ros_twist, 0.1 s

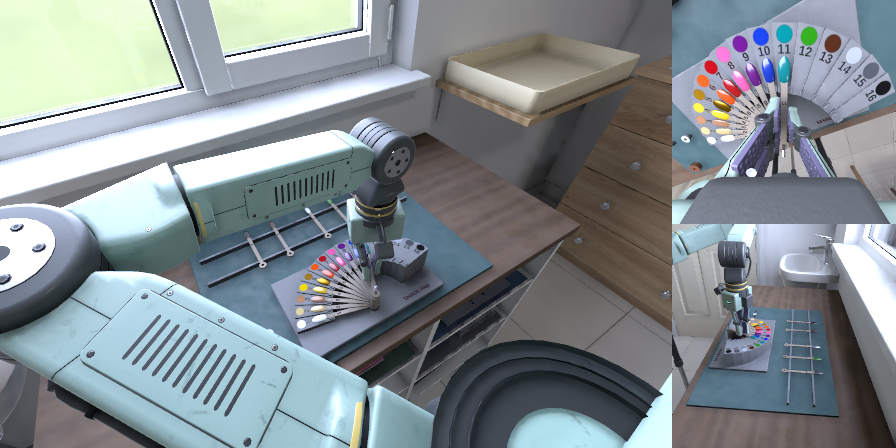R 541 -154 79, 0 0 -100, -48 -87 0, 7. Base. Camera 273 91 546, 60 -38 -70, -57 -82 -3

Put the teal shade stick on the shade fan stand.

twist: {linear: {x: 0.001, y: 0.001, z: -0.007}, angular: {x: 0.00, y: 0.00, z: 0.00}}
gripper: {position: 0.000}
cmd_vel: {linear: {x: 0.000, y: 0.000}, angular: {z: 0.00}}
